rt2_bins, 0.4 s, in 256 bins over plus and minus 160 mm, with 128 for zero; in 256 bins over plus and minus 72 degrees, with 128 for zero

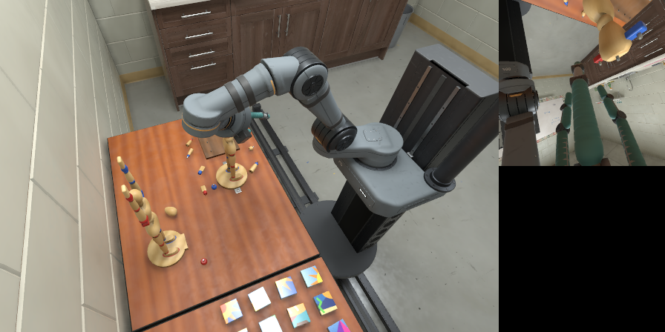R 423 -174 330, -59 -49 -65, 79 -51 -33, 71. Base. Camera 668 411 920, -23 -56 -79, -93 37 0

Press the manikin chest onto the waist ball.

0 144 119 133 139 94 86 113 128 128 128
